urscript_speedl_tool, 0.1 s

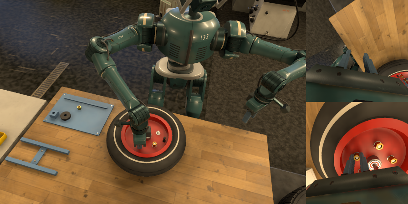R -20 815 455, 1 100 0, -7 0 100, 16. L 440 699 529, -1 100 0, -83 -1 -56, 39. Base. Camera 894, 4 76 65, 100 -5 0

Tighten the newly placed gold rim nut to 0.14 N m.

speedl(in_tool([0.000, 0.001, 0.000, 0.05, -0.02, 1.20]), a=5) # right
rq_move(254) # right
speedl(in_tool([0.000, 0.000, 0.000, 0.00, 0.00, 0.00]), a=5) # left
rq_move(164) # left
set_base([0.000, 0.000, 0.00])
